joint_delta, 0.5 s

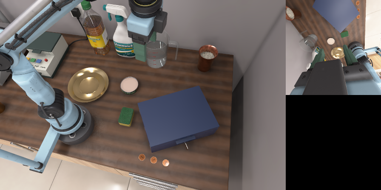R joints -27 3 64 4 92 35, 288 160 358, -7 4 -100, -15 -99 -3, 63. Camera 402 -198 755, -19 46 -87, 97 24 -8

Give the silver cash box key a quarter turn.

R717588749599587541471
